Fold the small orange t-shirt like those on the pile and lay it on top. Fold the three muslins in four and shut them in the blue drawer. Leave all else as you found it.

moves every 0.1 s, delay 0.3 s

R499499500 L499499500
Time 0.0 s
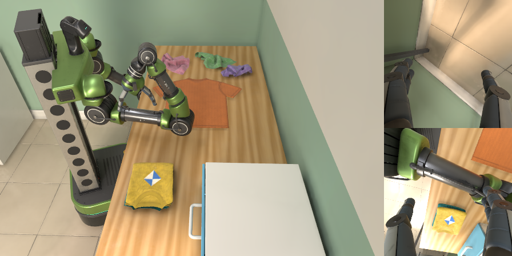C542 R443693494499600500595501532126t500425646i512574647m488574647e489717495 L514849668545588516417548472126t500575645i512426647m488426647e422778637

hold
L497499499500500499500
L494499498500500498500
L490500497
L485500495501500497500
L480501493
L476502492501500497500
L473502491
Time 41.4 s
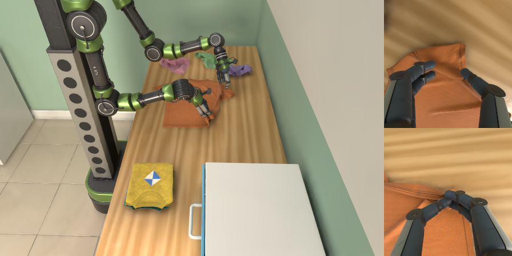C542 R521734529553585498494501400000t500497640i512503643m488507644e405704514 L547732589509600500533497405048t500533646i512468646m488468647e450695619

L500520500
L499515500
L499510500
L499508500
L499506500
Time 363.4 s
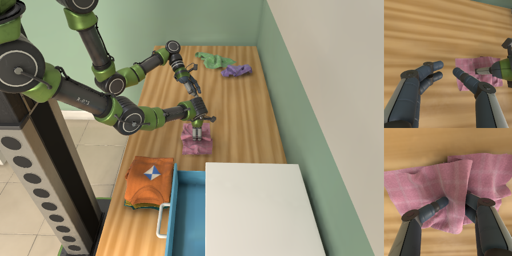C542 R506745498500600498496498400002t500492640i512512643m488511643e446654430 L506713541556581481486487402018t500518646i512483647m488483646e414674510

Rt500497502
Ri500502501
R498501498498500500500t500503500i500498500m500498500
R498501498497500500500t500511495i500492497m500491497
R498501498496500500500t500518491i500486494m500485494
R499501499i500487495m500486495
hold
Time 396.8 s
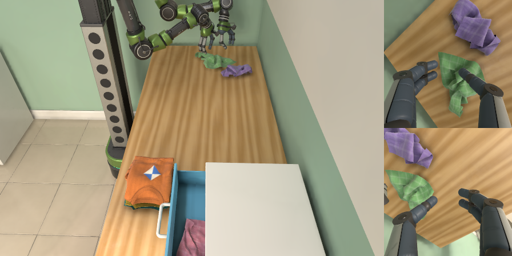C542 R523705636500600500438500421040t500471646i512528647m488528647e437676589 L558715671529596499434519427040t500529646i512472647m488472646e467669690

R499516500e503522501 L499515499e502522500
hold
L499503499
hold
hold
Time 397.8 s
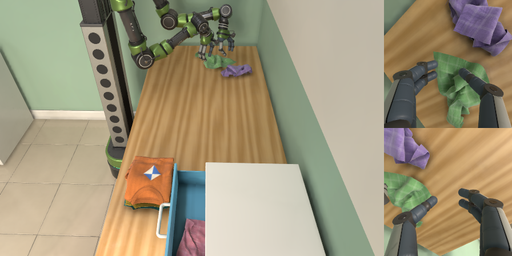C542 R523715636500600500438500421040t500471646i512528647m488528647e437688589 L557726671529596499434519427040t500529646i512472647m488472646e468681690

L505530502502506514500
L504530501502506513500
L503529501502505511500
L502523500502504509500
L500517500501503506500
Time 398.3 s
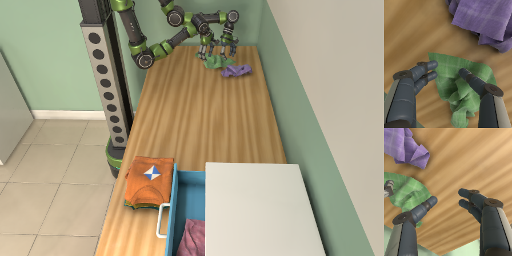C542 R523715636500600500438500421040t500471646i512528647m488528647e437688589 L560735671514599499427510433040t500529646i512472647m488472646e478675689

L499509500
Li500501500
L498504500t500495499i500505499m500504499
Lt500489497i500509497m500508498
L497503499t500482494i500515496m500514496
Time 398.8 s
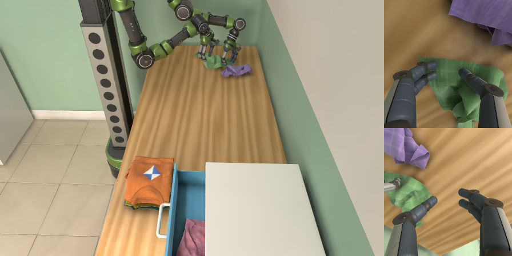C542 R523715636500600500438500421040t500471646i512528647m488528647e437688589 L561744671502600501422502437039t500529645i512472647m488472646e490666688

Lt500479492i500517495m500516495
L497501499t500483494i500514496m500514496
L497500499501500499500t500489497i500510498m500511498
R498499499 L497499498t500495500i500506499
Lt500497501i500505500m500505500
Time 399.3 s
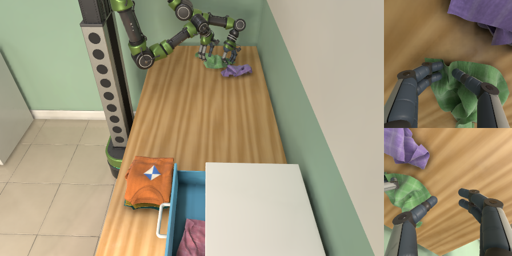C542 R523716636500600500438500421040t500471646i512528647m488528647e437689589 L560745671502600501422502437010t500512640i512486643m488484643e490666688

L497499498m500504500
Lt500495499i500507498m500506499
L497500499501500499500t500491496i500510496m500509497
L497500499t500490496i500511496m500510496
L497500498501500499500i500512496
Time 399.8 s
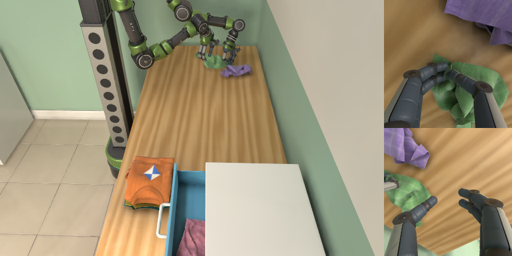C542 R523715636500600500438500421040t500471646i512528647m488528647e437689589 L560745671503600502422503437000t500505639i512491643m488492643e488667688

L497500498501500499500
L497501498t500489495i500513495m500511496
L497501499
hold
Lt500488494m500511495
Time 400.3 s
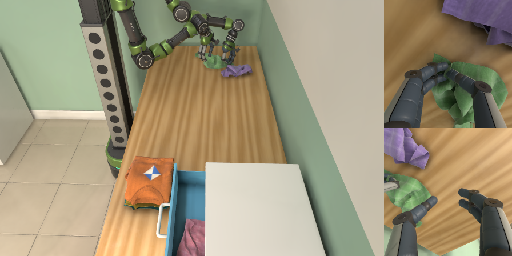C542 R523715636500600500438500421040t500471646i512528647m488528647e437689589 L559745670504600503422505437000t500505640i512492644m488493644e487669687

Li500514494
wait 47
R500500502 L499500500500500499500
R501501504500501500500 L500498501500500498500
R504503509 L503495503500500496500
R506504513 L506491504500500494500
R508506517500501500500 L509488506500500492500m500511495
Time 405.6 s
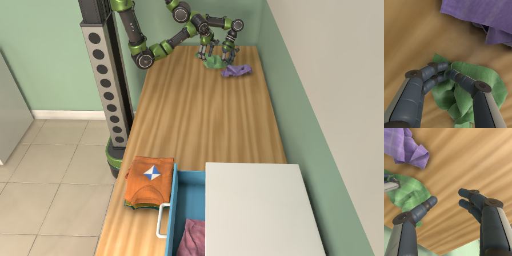C542 R523715636500600500438500421040t500471646i512528647m488528647e437689589 L559745670504600503422505437000t500505641i512492644m488493644e486669687

R509507519 L512486507500500491500
R510508521500502500500 L514487509500500490500
R511508521 L516488510500500490500
R512509520 L517490511500500490500
R511509520501501500500 L519491511500500489500
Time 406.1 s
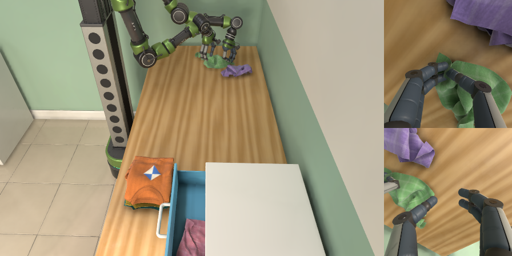C542 R526718641500600500437500422040t500471646i512528647m488528647e441688591 L562742672513599503423512437000t500505641i512492645m488493644e483672688

R511508519 L520492511500500489500
R510508518500502500500 L520493511500500489500
R510508516 L520494512500500490500
R509508515 L520495512499500490500
R508506513 L519496511499500491500
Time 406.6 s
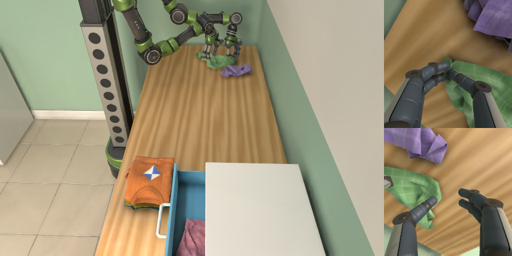C542 R531722650499600500436500423040t500471646i512528647m488528647e446686595 L570738676527596503426523437000t500505641i512492645m488493644e482673690

R507505511501501499500 L517497509500500492500
R505503508 L513498507500500494500
R503503505 L509498504
L504498502500500498500
R499500500500500500500 L501499500
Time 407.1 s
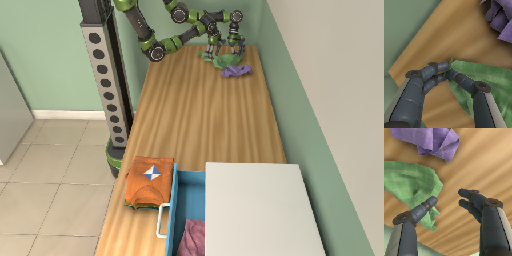C542 R535725656499600499435499424040t500471646i512528647m488528647e451684599 L579736681540592502429532437000t500505641i512492645m488493644e483672692

hold
hold
hold
hold
hold
hold
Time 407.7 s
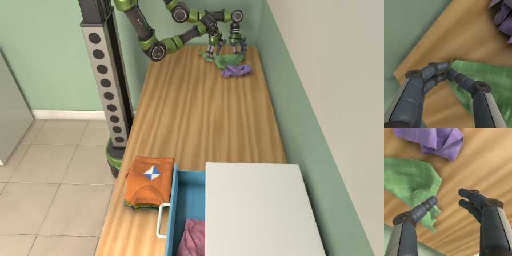C542 R536726658500600500434500425040t500471646i512528647m488528647e451684600 L582736682543590502430534437000t500505641i512492645m488493644e484671693

L499498499
hold
hold
L499499499
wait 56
R498497497 L496496500500499499500
R496494492500498499500 L493491501499499498500
R492489485500496498500 L488482504498497497500
R488484478499494496500 L484474506497496495500
R485480471499493495500 L478466508497494494500
R484478465499492495500 L475461508496493492500
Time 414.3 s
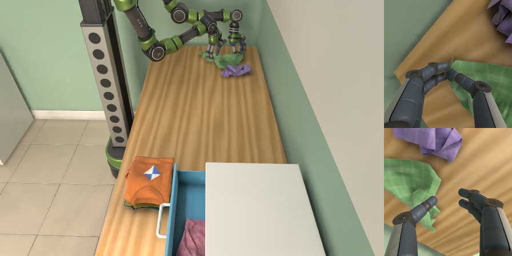C542 R535725656500600500435500424040t500471646i512528647m488528647e451684599 L581734683544590502431535436000t500505641i512492645m488493644e482672693

R483477463499491495500 L474457508496492492500
R484478462499490495500 L474456507495492491500
R484481462499490494500 L475454504495492491500
R485483462499490494500 L476454502495492491500
R486486463498490494500 L477453499495492492500
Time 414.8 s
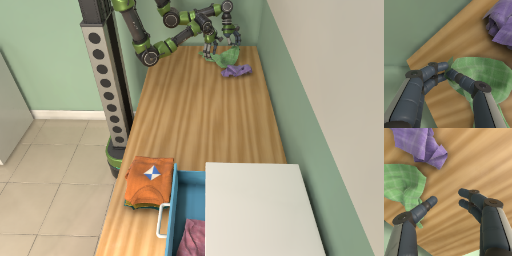C542 R529716644507600499444504417040t500471646i512528647m488528647e443687593 L572719686552585501441537428000t500505641i512492645m488493644e469680694

R487488463498491495500 L478453496495492492500
R489490464498492495500 L478453494494493492500
R490492464498493496500 L479453494494493492500m500511495
R491493465498493496500 L479454494493493492500
R491494466498493496500 L479453494493493492500
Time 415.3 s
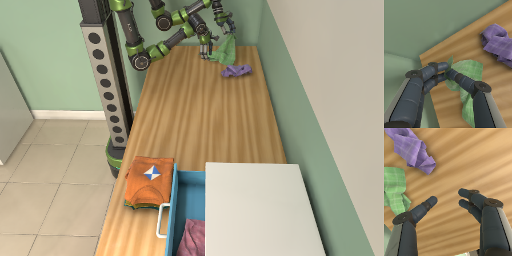C542 R524710628516599499457506410040t500471646i512528647m488528647e433689586 L563700686562578502455538419000t500505641i512492645m488493644e458685695

R491494466498493495500 L480453493493493492500
R492494466498493495500 L481452493494494491500
R492494465498493495500 L482452494494494491500
R492493465498492495500 L484451495494493492500
R492493465497491495500 L486451494492493492500
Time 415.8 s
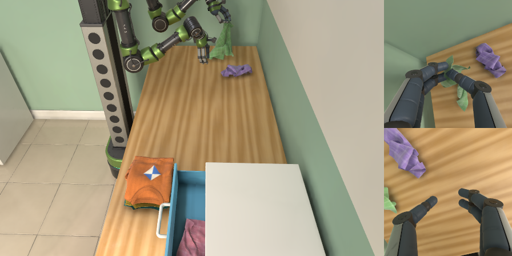C542 R521707614523597499467507406040t500471646i512528647m488528647e426690583 L555680684571571501467534412000t500505641i512492645m488493644e452686694

R492491465496490495500 L488450493491493492500
R492491465496490495500 L490451492491493491500
R492490465496490495500 L492451491491493491500
R493491468496491495500 L494454491491494492500
R494491472496491496500 L496459491492495493500
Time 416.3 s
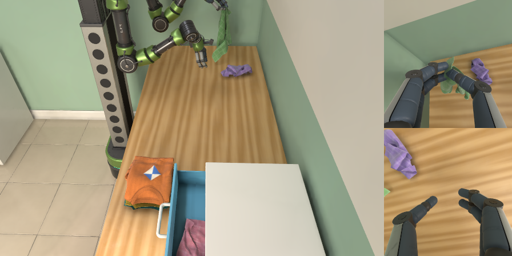C542 R518704599530595499479505402040t500471646i512528647m488528647e420690582 L549660681578562502480528406000t500505641i512492645m488494644e453686694

R495493479497493497500 L497468493494496495500
R497495485498495498500 L498479495496497496500
L498488497
hold
hold
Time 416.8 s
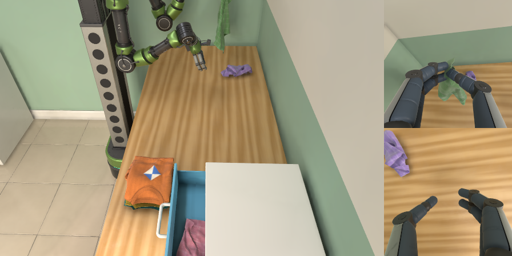C542 R515701587536593499492502400040t500471646i512528647m488528647e419690583 L547643678584554502490518402000t500505641i512492645m488494644e459684693

L499499500
hold
hold
hold
hold
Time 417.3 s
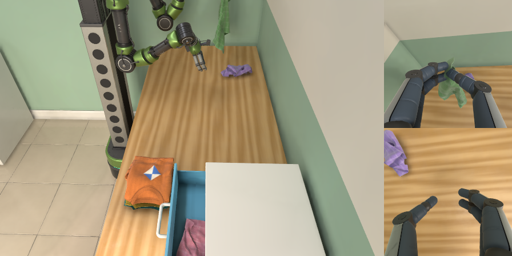C542 R515700586537593499494501400040t500471646i512528647m488528647e419690583 L547641677585553502492517402000t500505641i512492645m488494644e460684693

L499500501
hold
hold
hold
hold
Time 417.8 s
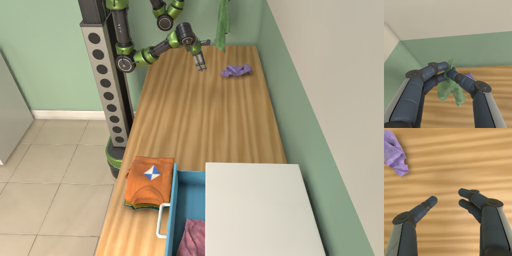C542 R515700586537593499494501400040t500471646i512528647m488528647e419690583 L547641677585553502491517402000t500505641i512492645m488494644e461684693

hold
hold
hold
hold
hold
hold
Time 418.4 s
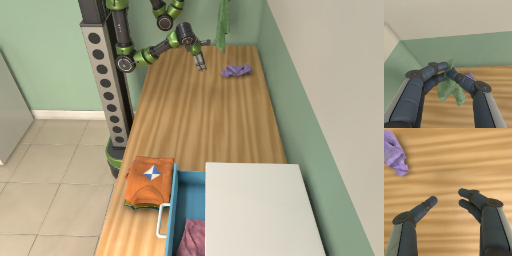C542 R515700586537593499494501400040t500471646i512528647m488528647e419690583 L547641677585553502492517402000t500505641i512492645m488494644e460684693

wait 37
R499496500 L499496500
R499491500e500492500 L499491500e502491500
R499487500e500487500 L499487500e501487500
R499488500e499487500 L498488500e499487500
L498493501
hold
hold
hold
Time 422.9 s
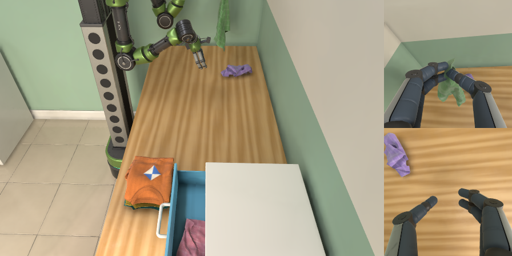C542 R515697586537593499494501400040t500471646i512528647m488528647e419687583 L547637677585553502491517402000t500505641i512492645m488494644e461681693

hold
B500496500
B499489500
B498482500
B498476500
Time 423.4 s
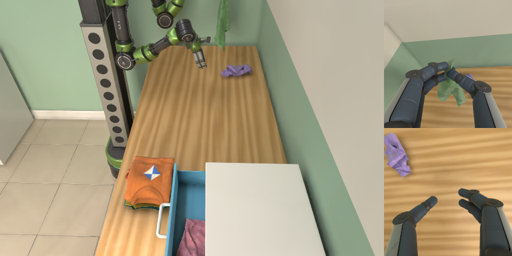C542 R515697586537593499494501400040t500471646i512528647m488528647e419686583 L548637677585553502491517402000t500505641i512492645m488494644e461680693

B498469500
L499499497 B497462500
B497457500
B497452500
B496447500
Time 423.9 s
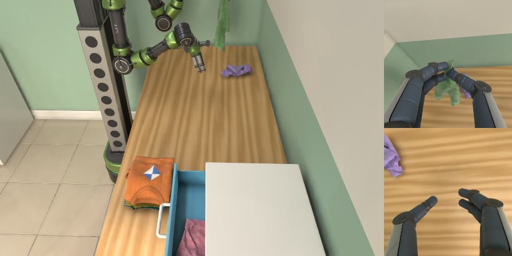C542 R514697576537593499493501400040t500471646i512528647m488528647e418686573 L546637667585553502491517402000t500505641i512492645m488494644e459680682

B495442501
B495439501
B495435500
B495433500
Lt500487494 B495431500
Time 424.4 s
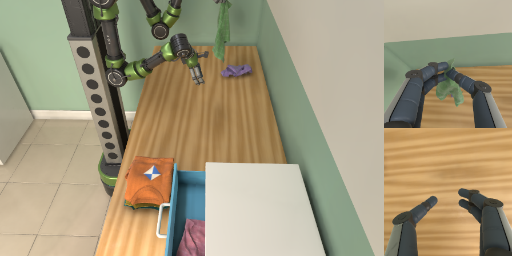C542 R511697546537593499494501400040t500471646i512528647m488528647e415686546 L543637637585553502492517402000t500505641i512492645m488494644e456680656

B495430500
B495429500
Li500514494m500512495 B495430500
Lm500512494 B495431500
Lt500487493i500515493 B495433501
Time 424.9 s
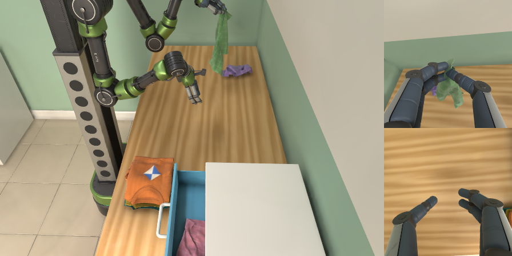C542 R507697508537593499494501400040t500471646i512528647m488528647e411686509 L538637599585553502492517402000t500505641i512492645m488493644e452680619

B495435501
B495438500
B496441500
B496446500
B496451500
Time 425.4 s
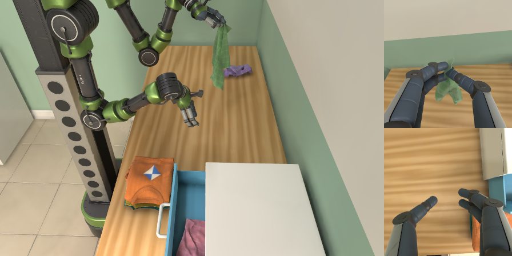C542 R502697471537593499494501400040t500471646i512528647m488528647e407686472 L534637563585553502492518402000t500505641i512492645m488493645e448680582

B496456500
B497461500
B498468500
B499475500
Lm500512494 B499481500
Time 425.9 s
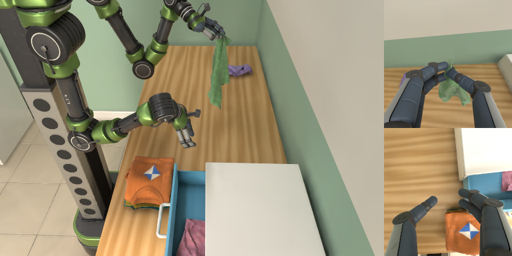C542 R499697444537593499494502400040t500471646i512528647m488528647e403686443 L531637535585553502492518402000t500505641i512492645m488493644e444680553

B499488500
B499495500
hold
hold
hold
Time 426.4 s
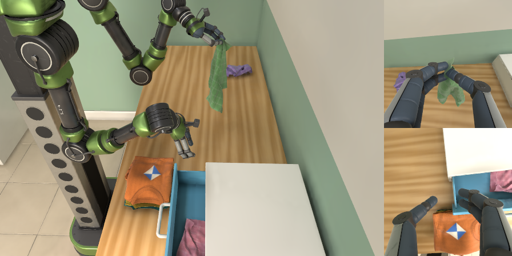C542 R498697433537593499494502400040t500471646i512528647m488528647e402686431 L530637524585553503492518402000t500505641i512492645m488493644e443680541

hold
hold
hold
hold
hold
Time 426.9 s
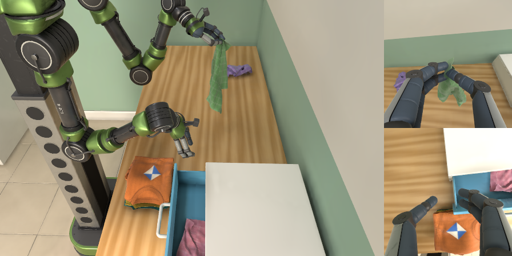C542 R498697434537593499494501400040t500471646i512528647m488528647e402686430 L530637525585553502492517402000t500505641i512492645m488493644e443680540

hold
hold
hold
hold
hold
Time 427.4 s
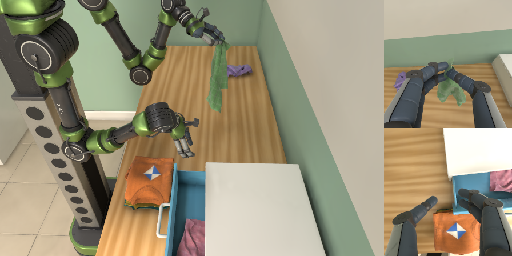C542 R498697433537593499494501400040t500471646i512528647m488528647e402686430 L530637525585553502492517402000t500505641i512492645m488493644e443680540

hold
hold
hold
hold
hold
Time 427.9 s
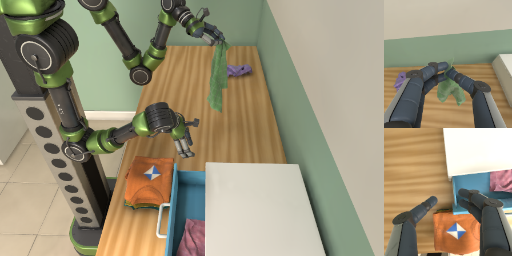C542 R498697433537593499494501400040t500471646i512528647m488528647e402686430 L530637525585553502492517402000t500505641i512492645m488493644e443680540

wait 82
R499500501501500500500 L498501497500500501500
R499501502502500500500 L497503493499499502500
R499502504504501500500 L495506486498499503500
R499504506505501500500 L494510479497498505500
R499505508507501501500 L492516474496497507500
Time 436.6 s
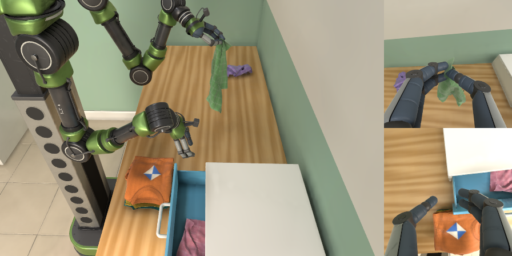C542 R498697433537593499494502400040t500471646i512528647m488528647e402686430 L530637525585553502492517402000t500505641i512492645m488493644e443680540

R499507510509501501500 L492521471496496509500
R498508512510501501500 L492525471495496511500
R498508514511501501500 L493527472495496512500
R498508515511501501500 L494530475495496514500
R499508515510502501500 L495532477496496515500
